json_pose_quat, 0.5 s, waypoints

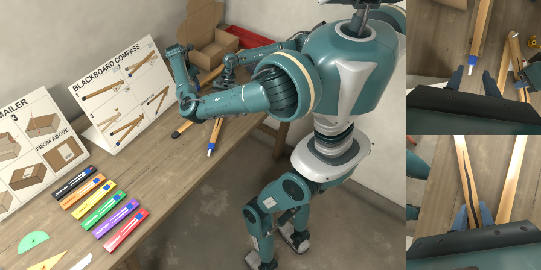R 412 101 24, -30 37 -88, 78 63 1, 28. L 581 138 85, 10 -42 -90, -97 -24 1, 44. Base. Camera -357 776 976, 54 -40 -74, -59 -80 0
{"right": {"position": [0.412, 0.101, 0.024], "rotation": [0.221, -0.417, -0.875, -0.108], "gripper": 0.028}, "left": {"position": [0.581, 0.138, 0.085], "rotation": [0.139, 0.769, -0.599, 0.174], "gripper": 0.044}, "base": [0.000, 0.000, 0.000]}

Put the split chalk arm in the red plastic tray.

{"right": {"position": [0.411, 0.100, 0.040], "rotation": [0.223, -0.419, -0.874, -0.105], "gripper": 0.000}}
